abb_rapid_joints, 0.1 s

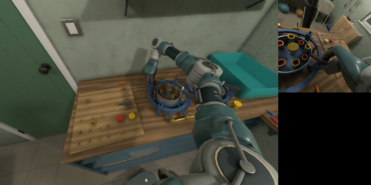R joints 78 50 -74 52 113 -110 -112, 537 -353 122, -6 -2 -100, -50 87 1, 5, tips 15 35 124, 24 56 126, 7 56 125, -10 43 56, -22 42 51. Torso joints 723. Base. Head -28 48. Camera 124 -42 583, 59 -31 -75, -47 -88 0
MoveAbsJ [77.9,49.9,-74.3,51.8,112.6,-109.8,-111.8], vmax, fine, tool0;
g_MoveTo 5.4;
Set_thumb [15.2,35.4,124.2];
Set_index [24.1,55.6,125.5];
Set_middle [6.7,56.2,124.9];
Set_ring [-9.9,42.9,56.1];
Set_little [-22.0,42.0,50.8];
Set_torso [723.2];
Set_base [0.0,0.0,0.0];
Set_head [-28.0,48.0];

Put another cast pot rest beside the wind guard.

MoveAbsJ [78.6,50.2,-73.9,52.2,112.7,-110.6,-111.1], vmax, fine, tool0;
g_MoveTo 8.1;
Set_thumb [15.2,33.4,124.3];
Set_index [24.1,57.6,125.5];
Set_middle [6.7,58.2,124.9];
Set_ring [-10.0,43.1,56.1];
Set_little [-21.6,42.1,50.7];
